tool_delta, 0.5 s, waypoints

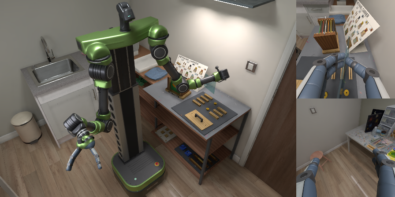R -340 873 574, 3 50 -86, -100 0 -3, 126, tips 0 -75 146, 12 74 147, -12 74 147. L 531 1064 1593, -43 64 63, 85 6 52, 0, tips 0 6 144, 12 -8 146, -12 -8 146. Base. Camera 1331, -2 63 78, 100 4 0

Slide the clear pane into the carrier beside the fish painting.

R500500500500500500500i500500500m500500500 L604446493507498495500t500473482i500524486m500525486 B500500500
